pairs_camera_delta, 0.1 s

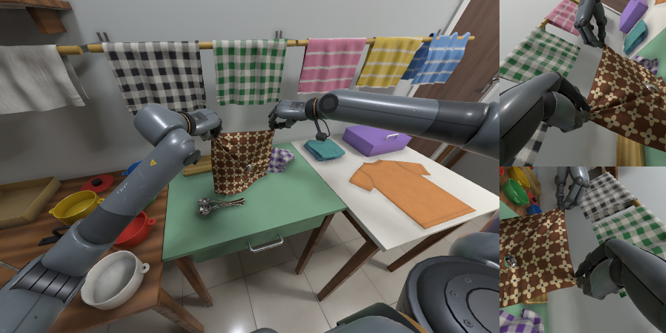R 96 -148 620, -26 25 93, -89 -44 -12, 0, tips 17 46 120, 24 57 124, 6 50 122, -14 43 56. L -125 -102 560, -11 22 97, -66 71 -24, 0, tips 17 -44 122, 24 -57 124, 6 -55 123, -14 -43 57. Base. Head -17 40. Camera 1319, 0 -77 -64

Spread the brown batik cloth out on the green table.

R: position x=+14 y=-10 z=+12 rotation rx=+2.5 ry=-0.3 rz=+1.5 thumb thumb_x=+3 thumb_y=+16 thumb_z=-8 index index_x=-1 index_y=-13 index_z=-5 middle middle_x=+0 middle_y=-6 middle_z=-3 ring ring_x=+0 ring_y=+0 ring_z=+0 | L: position x=+16 y=-10 z=+11 rotation rx=+2.8 ry=-0.5 rz=+0.6 thumb thumb_x=+3 thumb_y=-20 thumb_z=-9 index index_x=-1 index_y=+12 index_z=-5 middle middle_x=+0 middle_y=+10 middle_z=-5 ring ring_x=+0 ring_y=+1 ring_z=+1 | base forward=+0 left=+0 turn_left=+0.0
